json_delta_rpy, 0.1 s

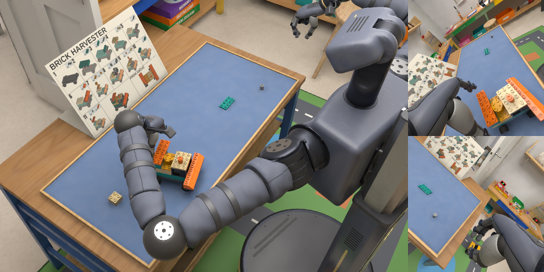R 481 -361 938, -1 0 -100, 92 40 -1, 19, tips 15 30 124, 24 64 125, 6 64 125, -10 40 66, -21 39 60. L 444 343 897, -3 -1 -100, -55 83 1, 96, tips 15 12 123, 23 -104 125, 6 -105 125, -10 -40 66, -22 -39 60. Base. Camera -243 756 1859, 49 -43 -76, -66 -75 0

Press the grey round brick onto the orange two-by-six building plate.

{}
